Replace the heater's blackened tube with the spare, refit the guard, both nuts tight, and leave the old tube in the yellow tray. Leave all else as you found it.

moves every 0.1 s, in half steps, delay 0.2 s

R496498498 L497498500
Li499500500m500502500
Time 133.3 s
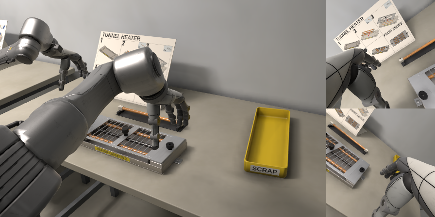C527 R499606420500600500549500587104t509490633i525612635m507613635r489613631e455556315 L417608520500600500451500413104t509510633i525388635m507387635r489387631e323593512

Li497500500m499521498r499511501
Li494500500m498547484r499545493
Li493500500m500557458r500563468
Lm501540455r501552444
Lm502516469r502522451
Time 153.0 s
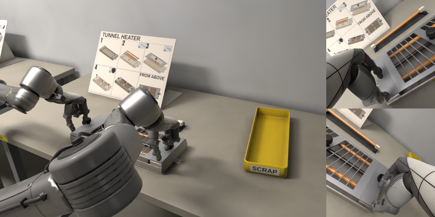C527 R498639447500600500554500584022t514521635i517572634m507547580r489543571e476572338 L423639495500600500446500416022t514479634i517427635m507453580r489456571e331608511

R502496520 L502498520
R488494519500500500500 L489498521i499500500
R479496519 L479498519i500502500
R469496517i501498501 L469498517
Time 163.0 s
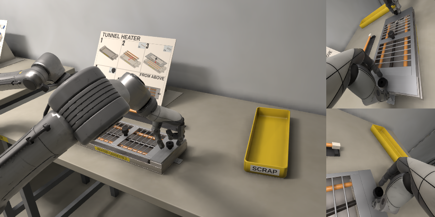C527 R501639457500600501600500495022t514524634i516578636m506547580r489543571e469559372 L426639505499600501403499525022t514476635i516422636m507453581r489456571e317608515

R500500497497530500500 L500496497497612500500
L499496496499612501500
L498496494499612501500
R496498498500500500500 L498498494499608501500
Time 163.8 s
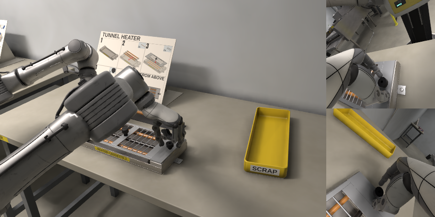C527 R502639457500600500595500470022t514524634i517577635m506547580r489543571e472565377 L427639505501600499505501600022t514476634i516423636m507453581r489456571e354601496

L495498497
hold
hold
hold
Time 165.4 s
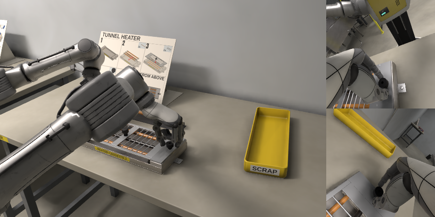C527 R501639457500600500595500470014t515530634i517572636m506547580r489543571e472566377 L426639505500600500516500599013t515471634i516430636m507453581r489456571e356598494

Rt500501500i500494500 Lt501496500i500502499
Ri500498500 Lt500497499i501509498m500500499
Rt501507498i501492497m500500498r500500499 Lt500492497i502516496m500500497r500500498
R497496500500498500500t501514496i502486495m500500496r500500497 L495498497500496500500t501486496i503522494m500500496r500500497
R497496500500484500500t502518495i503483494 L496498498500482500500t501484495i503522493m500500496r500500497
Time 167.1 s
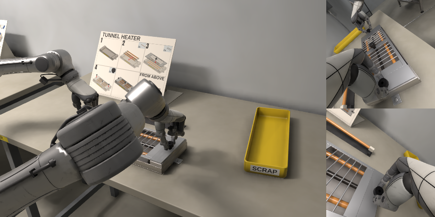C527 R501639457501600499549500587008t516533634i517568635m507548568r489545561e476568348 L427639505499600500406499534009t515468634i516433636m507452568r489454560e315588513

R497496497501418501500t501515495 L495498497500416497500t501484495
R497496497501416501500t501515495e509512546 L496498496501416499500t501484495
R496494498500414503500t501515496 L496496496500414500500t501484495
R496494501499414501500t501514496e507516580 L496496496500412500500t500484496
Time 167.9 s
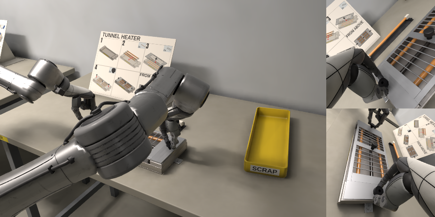C527 R501639457501600500438501579009t516534634i517568635m507548568r489547560e478572366 L426639505501600499436500423009t516468634i516433636m507452568r489454560e323577507

R496492498499488501500t501515495 L499496496501412501500t500484495e583482452
Rt501515495 L499498496501412501500t500484495
R497494500t501515495 L499496496501412501500t500484495e582492448
R497496500t501515495 L499498496501412501500t500484495e581494444
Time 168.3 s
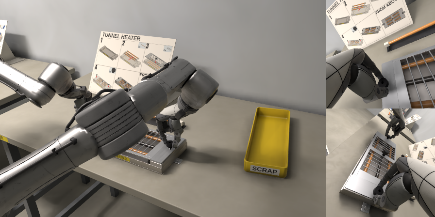C527 R501638457500600500424500565009t516533634i517568635m507548568r489547560e476571372 L426639505501600499500499400009t516468634i516433636m507452568r489454560e338573499

Rt501515495 L499498496501412501500t500484495e582478427
Rt501516496 L499498496500412503500t500484495e583468410
Rt501516496 L500496497501412501500t500483495e584472401
Rt501516496 L500496497501412501500t500484495e580502415
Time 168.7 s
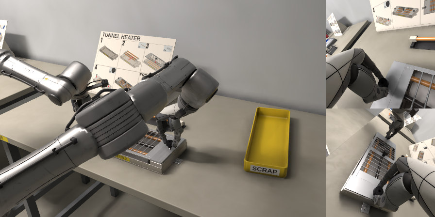C527 R501638457500600500425500566009t516533634i517568635m507548568r489547560e476571372 L426639505501600499551499414009t516468634i516433636m507452568r489454560e353568485

Rt501516495 L499496499501416501500t500484495e573528432
Rt501516495 L499496499500428500500t500484495e560540450
Rt501516495 L499496499500446500500t500484495
Rt501516495 L499494499500470500500t500484495
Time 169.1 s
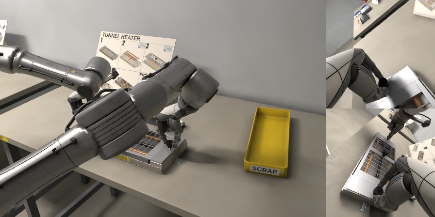C527 R501638457500600500425500566009t516533634i517568635m507548568r489547560e476571372 L426639505500600500593500463009t516468634i516433636m507452568r489454560e366570472

Rt501516495 L499494499500488500500t500484495
Rt501516495 L499494499t500484495
Rt501516495 Lt500484495
Rt501516495 Lt500484495
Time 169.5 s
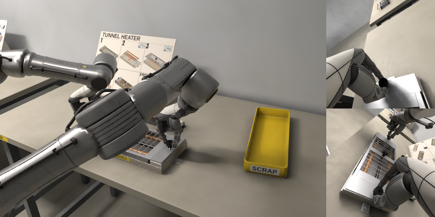C527 R501638457500600500425500566009t516533634i517568635m507548568r489547560e476571372 L426638505500600499597500477009t516468634i516433636m507452568r489454560e369573470

Rt501516495 Lt500484495
Rt501516495 Lt500484495
Rt501516495 Lt499484495
Rt501516495 Lt500487496i503516495
Rt501516495 Lt500495499i501506499
Rt501516495 L499500499t500501500i500499500
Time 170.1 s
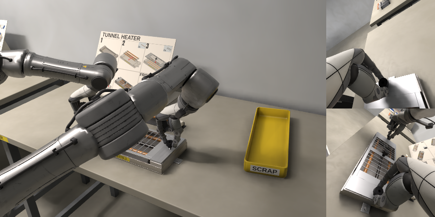C527 R501638457500600500425500566009t516533634i517568635m507548568r489547560e476571372 L426638505500600500597500477009t516468634i516433636m507452568r489454560e369573470

Rt501516495
Rt501516495 L496502498t500501500
Rt501516495 L496502498t500501500i500501500
Rt501516495 Lt500503500i500499499
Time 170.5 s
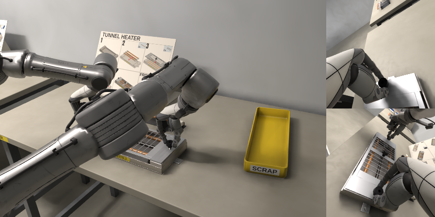C527 R501638457500600500425500566009t516533634i517568635m507548568r489547560e476571372 L426638505500600500597500476012t515469634i516430636m507452568r489454560e369573470

Rt501516495 L496500498t499506500i500493499m500500502r500501503
Rt501516495 L496500498501502499500t499507500i500490498m500503504r500501506
Rt501516495 L496500498501518499500i500493499m499501507r500501506
Rt501516495 L496498498500540500500t500501500i500498500m499500507r500501506e487474501
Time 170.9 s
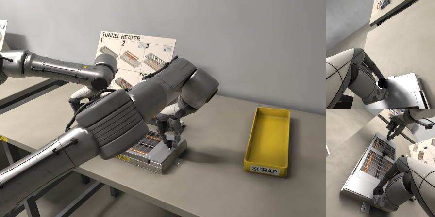C527 R501638457500600500425500566009t516533634i517568635m507548568r489547560e476571372 L426639505500600500597500476018t515474634i516426636m507452569r489455562e369573471

Rt501516495 L496496498500568500500t500499500i500501501m500499507r500501505
Rt501516495 L496496501500588500500r500501504
Rt501516495 L496498498500600500500
Rt501516495 L496498498501604499500i500501500m500500501e432448531
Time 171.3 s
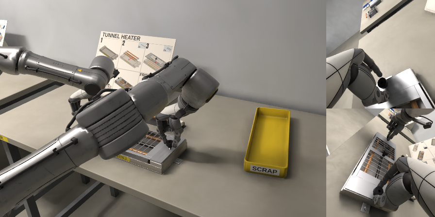C527 R501638457500600500425500566009t516533634i517568635m507548568r489547560e476571372 L426639505500600500583500445022t514476634i516422635m507453578r489456570e362563473

Rt501516495 L496498498500604497500
Rt501516495 L496496498499604499500
Rt501516495 L497496500499604499500e416482556
Rt501516495 L497498500499604499500
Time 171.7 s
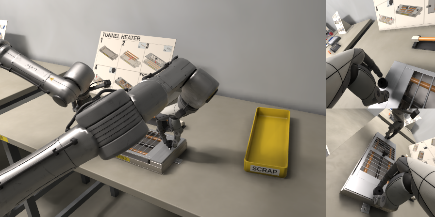C527 R501638457500600500425500566009t516533634i517568635m507548568r489547560e476571372 L426639505499600500525500403021t514476634i516423636m507453580r489456571e347554480

Rt501516495 L497498500497602497500e411508563
Rt501516495 L496498498497600497500
Rt501516495 L494498500499586496500
Rt501516495 L496498501499564496500e451522538
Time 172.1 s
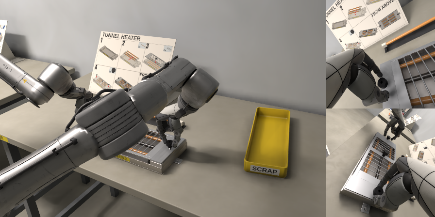C527 R501638457500600500425500566009t516533634i517568635m507548568r489547560e476572372 L426639504499600500447499415021t514476634i516423636m507453580r489456571e329554491

Rt501516495 L499498501499536499500
Rt501516495 L499498501499514499500
Rt501516495 L497498500
Rt501516495
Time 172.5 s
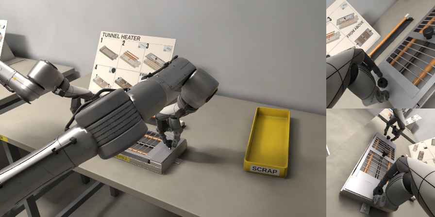C527 R501638457500600500425500566009t516533634i517568635m507548568r489547560e476571372 L426639505500600500423500436021t514476634i516423636m507453580r489456571e322556496

Rt501516495
Rt501516495
Rt501516495 L499498501
Rt501516495
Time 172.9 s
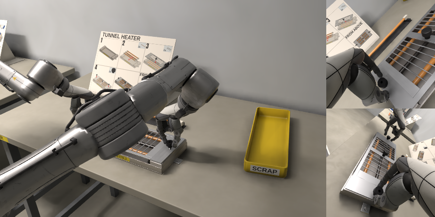C527 R501638457500600500425500566009t516533634i517568635m507548568r489547560e476571372 L426639505500600500424500435021t514476634i516423636m507453580r489456571e322556496

Rt501516495
Rt501516495
Rt501516495
Rt501516495
Rt501516495 Lt500498501i500504500
Rt501516495 Lt501496501i500506500
Rt501516495 Lt501495500i500506500
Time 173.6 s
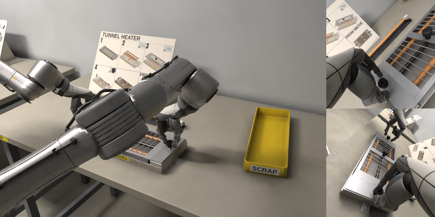C527 R501638457500600500425500566009t516533634i517568635m507548568r489547560e476571372 L426639505500600500424500435021t514475634i516424636m507453580r489456571e322556496

Rt501516495 Lt501494500i500506500
Rt501516495 Lt501494500i500506500
Rt501516495 Li500506500
Rt501516495 Lt500497499i500505499
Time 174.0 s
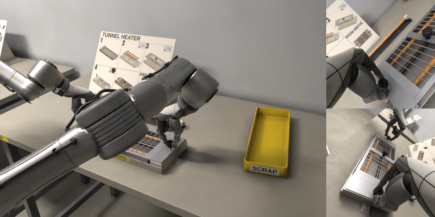C527 R501638457500600500425500566009t516533634i517568635m507548568r489547560e476571372 L426639505500600500424500435011t515469635i516431636m507453580r489456571e322556496

Rt501516495 Lt501491497i502511496m500500498r500500498
Rt501516495 Lt501484495i503516494m500500496r500500497
Rt501516495 Lt501482495i503517494r500500497
Rt501516495 L499498499500492500500t501482495m500500497r500500497
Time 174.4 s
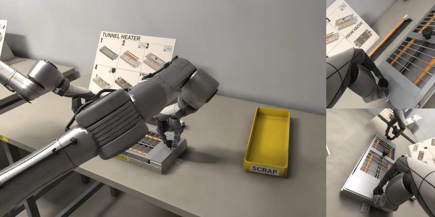C527 R501638457500600500425500566009t516533634i517568635m507548568r489547560e476571372 L426639505500600500424500435009t515468634i517433635m507453577r489456569e322556496

Rt501516495 L499498499500476500500t501482495m500500497r500500497
Rt501516495 L497498497500454500500t501483495i502517495m500500497r500500497
Rt501516495 L497498497500432500500t501482495m500500497r500499497e557486465
Rt501516495 L500498497500418500500t501483495m500500497r500499497
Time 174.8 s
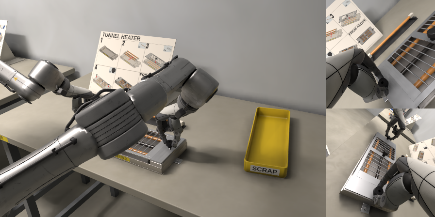C527 R501638457500600500425500566009t516533634i517568635m507548568r489547560e476571372 L426639505500600499440500420009t516468634i516433636m507453573r489456565e325556495

Rt501516495 L500498497501412501500t501483495i503517494m500500497r500499497e582490445
Rt501516495 L499498499501410501500t501483495m500500497r500499497
Rt501516495 L499498499501410501500t501483495m500499497
Rt501516495 L499498499501410501500t501483495r500499499e584518447
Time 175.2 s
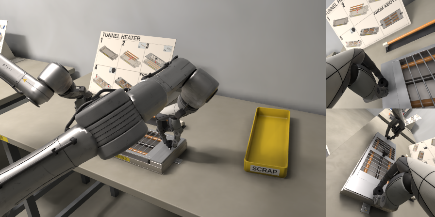C527 R501638457500600500425500566009t516533634i517568635m507548568r489547560e476571372 L426639505501600499490499401009t515468634i517433636m507453570r489455562e339553485

Rt501516495 L500498497501410501500t501483494r500499499
Rt500516495 L500496497501412501500t501483495
Rt500516495 L499498499501412501500t501482494
Rt500516495 L499498499501410501500t501483495
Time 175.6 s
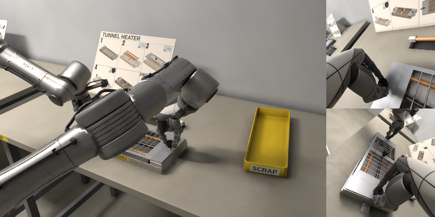C527 R501638457500600500425500566009t516533634i517568635m507548568r489547560e476571372 L426639505501600499550499413009t516468634i517433636m507452568r489454560e354557476

Rt500516495 L499498499501410501500t501483495e570566467
Rt500516495 L500498500499418501500t501483495
Rt500516495 L500498500500436500500t501483495
Rt500516495 L497496500500458500500t501484495i503518494
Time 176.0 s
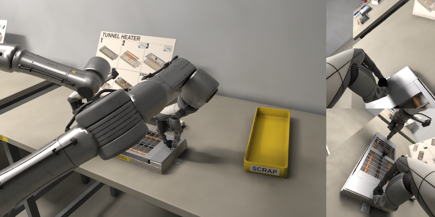C527 R501638457500600500425500566009t516533634i517568635m507548568r489547560e476571372 L426639505500600500591500458009t516467634i516432636m507452568r489454560e366568471

Rt500516495 L497494500500480500500t501484495
Rt500516495 Lt501484495
Rt500516495 L497494500t501484495
Rt500516495 Lt500490497i502513496
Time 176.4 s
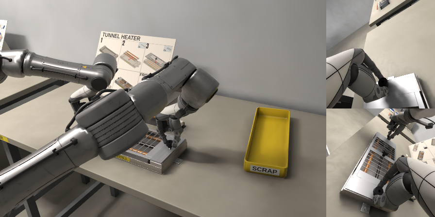C527 R501638457500600500425500566009t516533634i517568635m507548568r489547560e476571372 L426638505500600500597500476009t516467634i517432636m507452568r489454560e369573470

Rt500516495 Lt499494499i501509498
Rt500516495 Lt499494499
Rt500516495 Lt499493498r500500501
Rt500516495 Lt500492498m499500501
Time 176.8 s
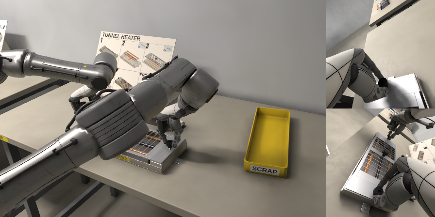C527 R501638457500600500425500566009t516533634i517568635m507548568r489547560e476571372 L426638505500600500597500476010t515469634i516432636m507452568r489454560e369572470

R500490497501504499500t500516495 L496492498500502500500t500492498
R505476493501514499500t500516495 L492480500500510500500t500492498
R515470487500532500500t500516495 L482472500500528500500t500492498e479458497
R527476476500556500500t500516495 L467478502501550499500t500492498e456430505
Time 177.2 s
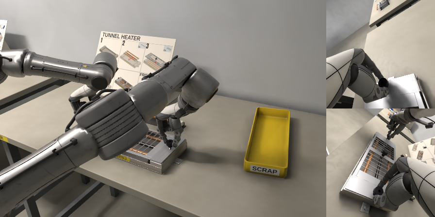C527 R503635456500600500429500571009t516533634i517568635m507548568r489547560e476570370 L426636505500600500596500471010t515468634i516432636m507452568r489454561e368571470

R540486467500574500500t500516495 L459486505501568499500t500491498i502510497e435422518
R546492464501584499500t500516495 L454492506500576500500t500489497i502511496e422428529
R547500466500588497500t500516495 L453494507500580500500t500488497i502513496m500499500e415436533
R544508469500588497500t500516495e486478445 L451498509500580500500t500486496i502514496e407454546
